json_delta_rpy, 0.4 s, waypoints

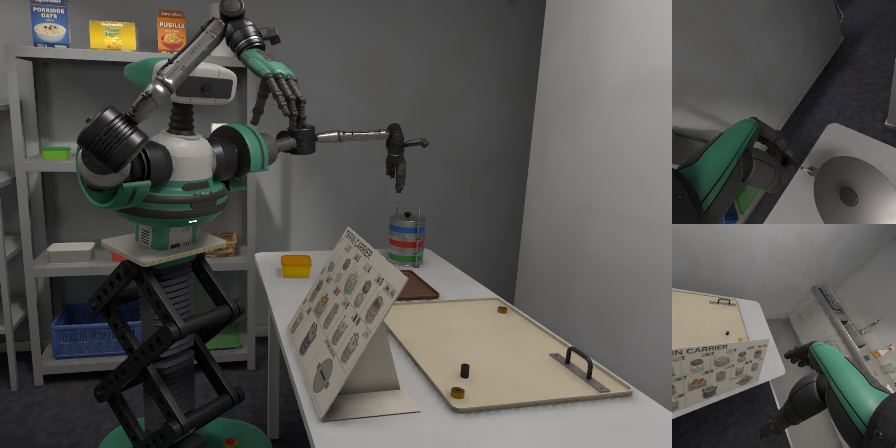R 494 -137 1275, 0 0 -100, 100 0 0, 96, tips 15 -12 123, 21 106 124, 4 106 125, -13 107 122, -28 104 102. L 246 850 1019, 0 -1 -100, 39 -92 0, 8, tips 15 -33 124, 24 -56 125, 6 -56 125, -10 -43 56, -22 -42 51. Base. Camera 1206 -971 1312, -55 81 -21, 82 57 3

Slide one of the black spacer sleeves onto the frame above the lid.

{"right": {"position": {"x": 0.2, "y": 0.2, "z": -0.1}}, "left": {"position": {"x": -1.4, "y": -2.4, "z": -23.2}, "grip": 0.00, "thumb": {"thumb_x": 0.9, "thumb_y": -18.7, "thumb_z": -6.3}, "index": {"index_x": -2.8, "index_y": 10.3, "index_z": -3.9}, "middle": {"middle_x": -0.2, "middle_y": 8.9, "middle_z": -4.5}, "ring": {"ring_x": 0.2, "ring_y": 0.5, "ring_z": 0.1}, "little": {"little_x": 0.6, "little_y": 0.4, "little_z": 0.3}}}
